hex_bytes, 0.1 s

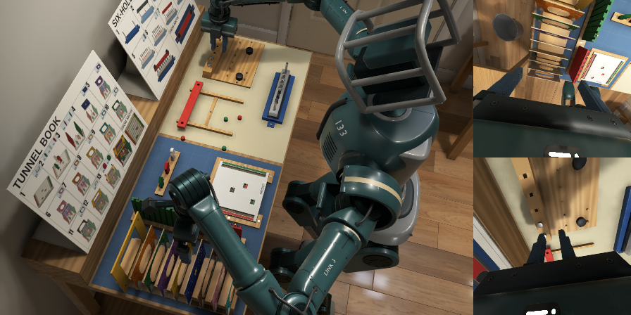R -14 1156 1180, 0 100 -2, 96 -1 -27, 26. L -54 984 425, 1 100 0, 26 0 97, 110. Base. Camera 2067, 3 84 54, 100 -4 0

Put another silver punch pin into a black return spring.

8157C38EA800800800C2F800800800800800800000800800800
